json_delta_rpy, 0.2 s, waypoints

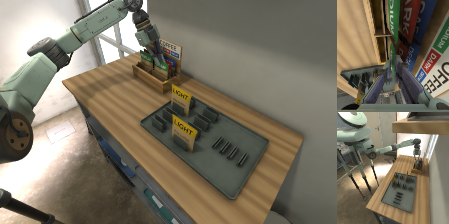R 823 7 136, 11 -40 -91, 96 -19 20, 9. Base. Camera 268 -412 502, 59 39 -71, 56 -83 2

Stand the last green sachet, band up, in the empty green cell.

{"arm": {"position": {"x": 0.0, "y": 0.0, "z": -2.0}, "grip": 0.11}, "base": {"forward": -0.1, "left": 0.1, "turn_left": 0.0}}
